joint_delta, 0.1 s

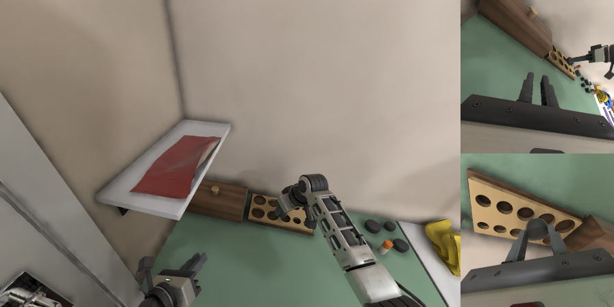R joints 27 11 -13 79 21 -82 -13, 550 -193 76, 34 16 -93, -41 91 0, 39. L joints -29 3 -11 116 40 -25 -15, 371 86 92, 81 -45 -37, -24 -84 49, 15. Torso joints 483. Base. Head 0 34. Camera 129 0 615, 83 0 -56, 0 -100 0

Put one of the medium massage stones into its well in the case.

R517478479463490521496495 E501500
